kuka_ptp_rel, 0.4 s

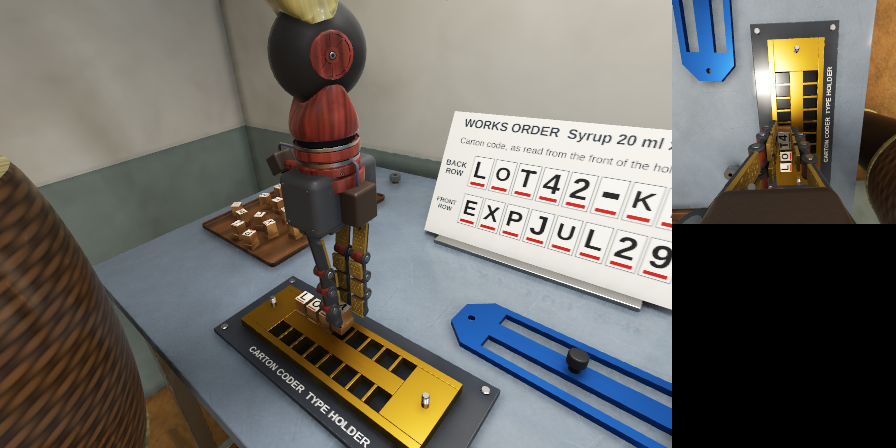R joints 51 19 48 103 1 11 61, 292 -322 69, 0 0 -100, -92 40 0, 19. Torso joints 413. Base. Camera -24 -451 370, 81 33 -49, 32 -94 -9

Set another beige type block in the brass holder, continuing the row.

PTP_REL {A1 0.07, A2 0.57, A3 0.27, A4 -0.35, A5 0.06, A6 -0.48, A7 -0.13}
GRIP(11.3)
